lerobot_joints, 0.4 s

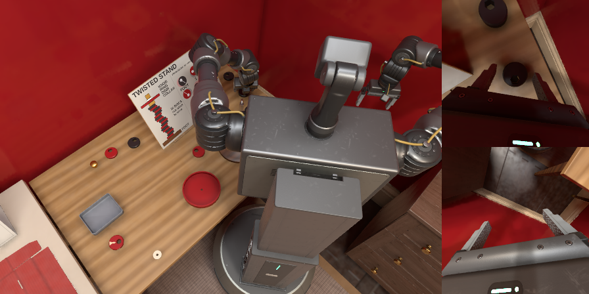R joints 99 44 -113 104 -72 2 150, 505 -329 187, 0 0 -100, 0 100 0, 110. L joints 82 18 -125 76 -45 -22 -19, 641 221 32, 40 9 -91, 21 -98 0, 76. Torso joints 744. Base. Camera -400 162 1210, 50 9 -86, 16 -99 -1
{"right_j1.pos": 99.1, "right_j2.pos": 43.7, "right_j3.pos": -113.3, "right_j4.pos": 104.3, "right_j5.pos": -72.0, "right_j6.pos": 2.2, "right_j7.pos": 149.7, "right_grip.pos": 100, "left_j1.pos": 82.0, "left_j2.pos": 18.0, "left_j3.pos": -124.7, "left_j4.pos": 75.6, "left_j5.pos": -44.8, "left_j6.pos": -22.0, "left_j7.pos": -18.9, "left_grip.pos": 69, "t1.pos": 744.0, "forward.pos": 0.0, "left.pos": 0.0, "turn_left.pos": 0.0}

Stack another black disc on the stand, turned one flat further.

{"right_j1.pos": 99.1, "right_j2.pos": 43.7, "right_j3.pos": -113.3, "right_j4.pos": 104.3, "right_j5.pos": -71.9, "right_j6.pos": 2.2, "right_j7.pos": 149.7, "right_grip.pos": 100, "left_j1.pos": 80.2, "left_j2.pos": 17.4, "left_j3.pos": -125.1, "left_j4.pos": 73.4, "left_j5.pos": -43.0, "left_j6.pos": -22.1, "left_j7.pos": -20.2, "left_grip.pos": 69, "t1.pos": 744.1, "forward.pos": 0.0, "left.pos": 0.0, "turn_left.pos": 0.0}
